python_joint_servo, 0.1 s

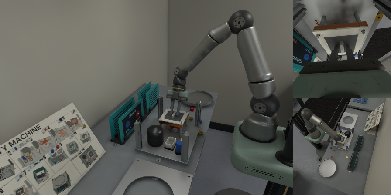R joints 23 20 18 122 30 46 61, 452 51 130, -1 46 -89, -100 -2 0, 24. Torso joints 510. Base. Camera 174 906 671, 42 -79 -44, -90 -44 -5
arm.servo_j([0.395, 0.353, 0.315, 2.129, 0.519, 0.801, 1.065])
arm.gripper.move(0.024)
torso.move(0.510)
base.move(0.000, 0.000, 0.000)

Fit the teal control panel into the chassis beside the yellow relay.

arm.servo_j([0.394, 0.333, 0.313, 2.122, 0.515, 0.825, 1.077])
